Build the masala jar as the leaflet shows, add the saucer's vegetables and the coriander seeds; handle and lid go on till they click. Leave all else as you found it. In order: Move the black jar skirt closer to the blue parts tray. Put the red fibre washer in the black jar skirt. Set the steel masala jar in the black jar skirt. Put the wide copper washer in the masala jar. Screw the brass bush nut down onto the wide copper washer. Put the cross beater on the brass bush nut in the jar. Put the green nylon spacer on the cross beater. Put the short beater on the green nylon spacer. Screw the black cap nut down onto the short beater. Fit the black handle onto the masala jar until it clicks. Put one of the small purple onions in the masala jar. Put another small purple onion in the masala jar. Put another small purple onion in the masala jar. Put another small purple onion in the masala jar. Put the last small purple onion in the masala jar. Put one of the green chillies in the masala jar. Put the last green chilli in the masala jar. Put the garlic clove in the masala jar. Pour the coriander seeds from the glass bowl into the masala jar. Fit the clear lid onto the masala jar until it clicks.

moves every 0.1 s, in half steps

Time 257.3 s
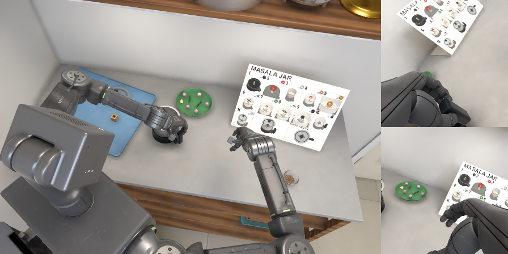C556 R550718379468594512535500594050t513507605i520570606m505570605r492534556l482533550e564679277 L500748406504600495426499433016t513476604i521448605m505448605r492465548l482465543e410681409

L493512503r500499499
L493514503t503470487i497516493
L492516506
L492516506
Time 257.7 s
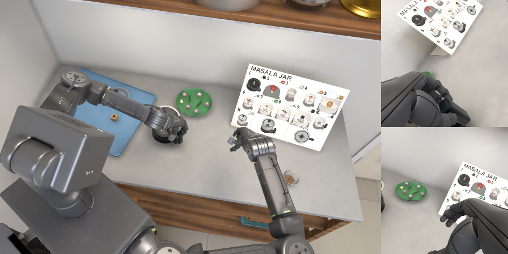C556 R550718379468594512535500594050t513507605i520570606m505570605r492534556l482533550e564679277 L500749406504600495425500433016t514476604i521448605m503448605r492464547l481465542e410681409

L492518506
hold
L494518505t501470486i496514495m502514493
L494520505
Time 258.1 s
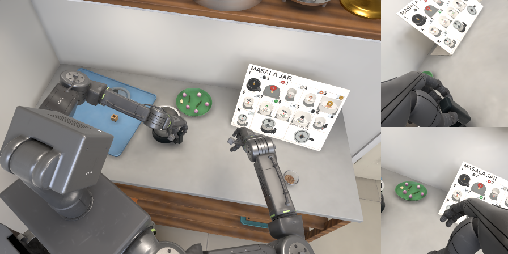C556 R550718379468594512535500594050t513507605i520570606m505570605r492534556l482533550e564679277 L500749406504600495425500433015t515475604i521447605m503448604r492464547l481465542e409681409

hold
L493520503
hold
L493518503
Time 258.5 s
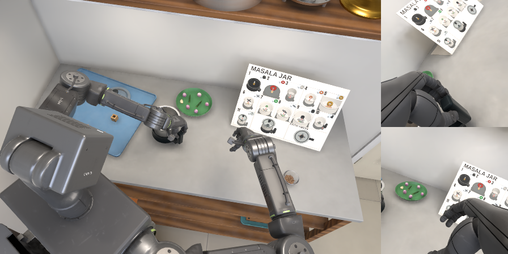C556 R550718379468594512535500594050t513507605i520570606m505570605r492534556l482533550e564679277 L500750407505600495425500433015t517475603i520446605m505447605r492464547l481465542e409682409

hold
hold
hold
R510486489501498497500t500502500i500498500m500498500 L496508502t499477491i498512496m499512495
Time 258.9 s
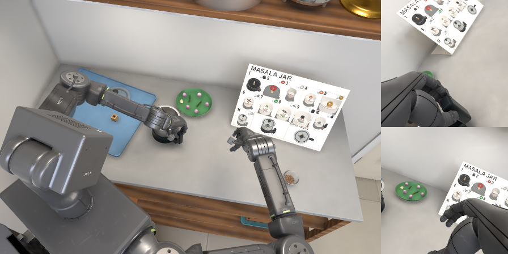C556 R550718379468594512535500594050t513507605i520570606m505570605r492534556l482533550e564679277 L500750407504600495425500433015t517475603i520446605m506447605r492464547l481465542e409682409

R526472470504496494500t500503500i499499500 L497498499t500492498i499504499m500504499
R555464437509492487500t500509499i499496499m500495499r500500498l500500499 L497478499t500501500i500499500m500499500
R578464407513486481500t500501500i500500499m500499500r499500500l500499500 L497458499t500501500i500499500
R594466384516484477500t499500500i500499500r499500500l500499500 L491430509502502499500t500501500i500498500m500498500
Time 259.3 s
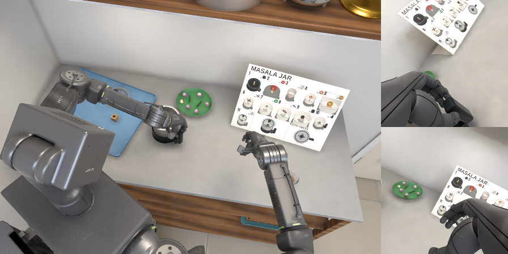C556 R557713372472595515531494595041t513513604i520567605m505567605r492534555l482533550e566677267 L499748407504600495426499433019t518477604i520445605m505446605r492464547l481465542e409681409

R602468372516482477500i500501500r500500501l500500501 L478408519503506501500t500501500i500498500m500498500
R603468369518482476500 L457396542503510503500t499505500i500494500m500494500r500501501l500500501
R606470372517482475500 L442394562503514503500t497511500i500489500m500488500e428428507
R605470375517482475500 L433392575503516503500t496511500i500490500m500488500r500502505l500501503
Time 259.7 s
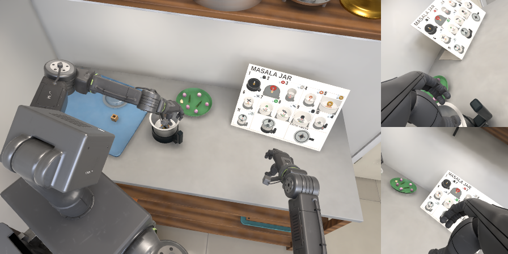C556 R576708349484596523519480596045t512511605i520568605m505568605r492534556l482533551e564671247 L493731414503600497422500437034t516484604i520437605m505438605r492465548l481465543e401672410

R607470374515482475500 L428392579503516503500r500501504l501502505
R607470374515482475500 L428390579503518503500l501501504
R605470375515482475500 L428392577504518505500r500500504l500500502
R592474389516484477500 L435404569503516503500r500500504l500500501
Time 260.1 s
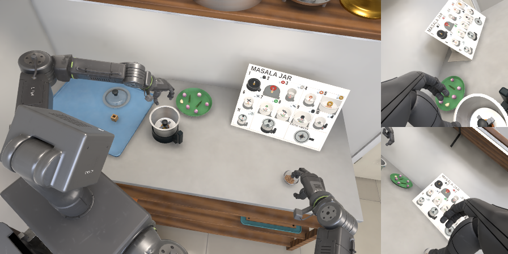C556 R591704332493596529508472596045t512511605i520568605m505568605r492534556l482533551e559665232 L484716425501600499417500444044t514489604i520432605m505432605r492466552l482466547e388662409

R575478409513486481500 L447420557503512503500t499500501l500500501
R548486441 L465448538l501501502
R525492469 L481472522501504502500
R508496490501498497500 Ll500500501
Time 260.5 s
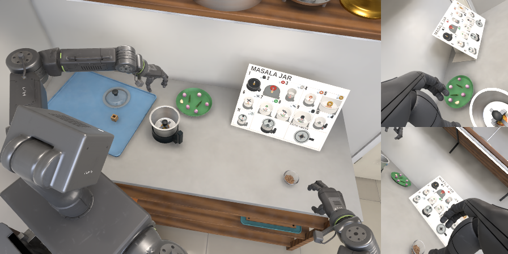C556 R601701321499594534499466594045t512511605i520568605m505568605r492534556l482533551e556662228 L477705433500600500414500449045t513489605i520432605m505432605r492466555l482467549e383659407

Ll500500501
hold
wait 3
R496500500
R494500501
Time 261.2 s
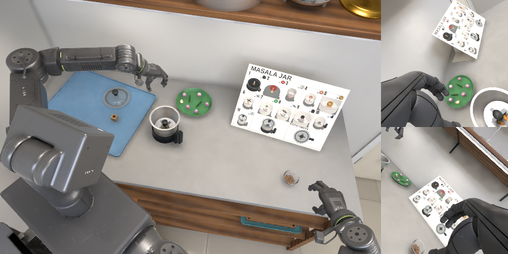C556 R602701321499594534499466594045t512511605i520568605m505568605r492534556l482533551e556662228 L477705433499600500414499449045t513489605i520432605m505432605r492466555l482467550e383659407

hold
hold
hold
hold
B500499502
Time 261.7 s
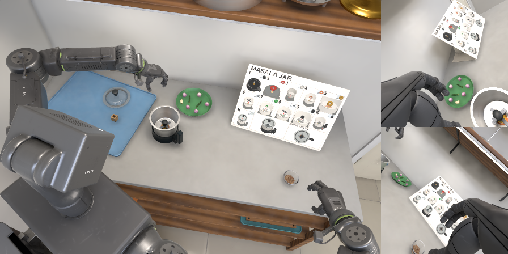C556 R601702321499594534499466594045t512511605i520568605m505568605r492534556l482533551e556662228 L477705433499600500414499449045t513489605i520432605m505432605r492466555l482467550e383659407

B500497508
B500495516
B499492525
B499489533
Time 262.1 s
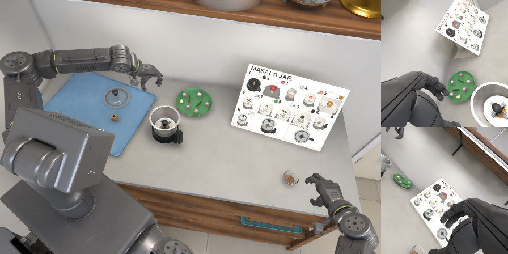C556 R601702328497594534494466594045t512511605i520568605m505568605r492534556l482533551e560662232 L471705433499600500417499444045t513489605i520432605m505432605r492466555l482467550e379659403

B499485541
L499498496 B500483549
B500481556
B500479562
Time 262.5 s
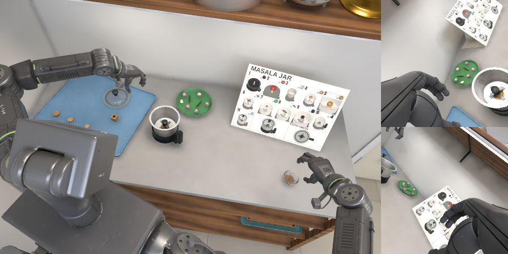C556 R599702344493594533482466592045t512511605i520568605m505568605r492534556l482533551e572662245 L457705432499600500425499434045t513489605i520432605m505432605r492466555l482467550e369659389

B499477568
B500475573
B500473577
B500472580
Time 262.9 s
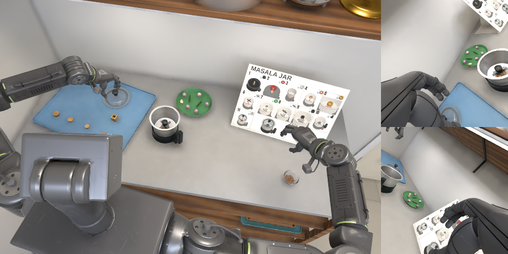C556 R592701371486594531463466586045t512511605i520568605m505568605r492534556l482533551e587662267 L434705426500600500441499420045t513489605i520432605m505432605r492466555l482467550e357659366

B500472583
B500472584
B500471585
B500471584
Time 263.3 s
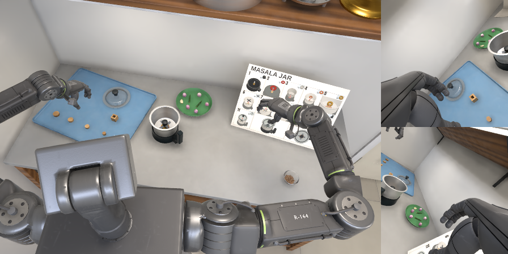C556 R574702402478594526440466573045t512511605i520568605m505568605r492534556l482533551e597662297 L407705411500600499465499406045t513489605i520432605m505432605r492466555l482467550e350659336

B500472583
B500473580
B500473577
B500475573
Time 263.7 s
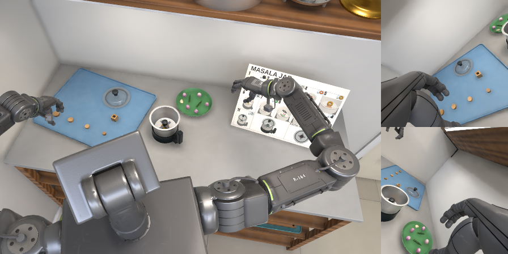C556 R554702423473594520425466557045t512511605i520568605m505568605r492534556l482533551e600662327 L389705394500600499488499401045t513489605i520432605m505432605r492466555l482467550e351659307

B500477569
B500479563
B499480556
B499483549
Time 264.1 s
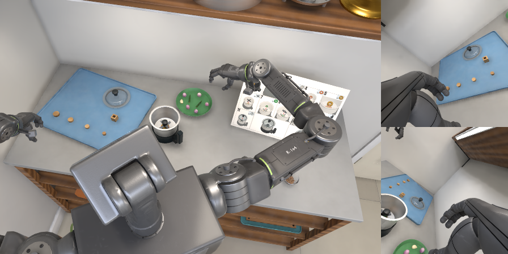C556 R534702436469594515416466543045t512511605i520568605m505568605r492534556l482533551e597662351 L378705378500600499506499400045t513489605i520432605m505432605r492466555l482467550e356659284

B499486542
B500488534
B500491526
B500494517
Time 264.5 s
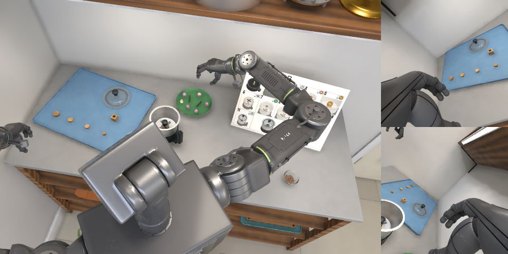C556 R524702442468594512413466535045t512511605i520568605m505568605r492534556l482533551e593662364 L373705368500600499515499401045t513489605i520432605m505432605r492466555l482467550e361659272

B500497509
hold
hold
hold
